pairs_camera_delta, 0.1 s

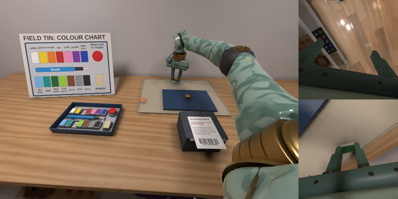R 154 -120 712, -1 79 61, -85 -33 41, 29. L -340 322 11, 2 80 60, -69 44 -57, 110. Base. Head -46 37. Camera 368, 0 -79 -61

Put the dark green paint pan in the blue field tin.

R: position x=-7 y=-9 z=-15 rotation rx=+0.0 ry=+1.2 rz=+0.9 grip=-29 | L: position x=+0 y=+0 z=+0 | base forward=+0 left=+0 turn_left=+0.0
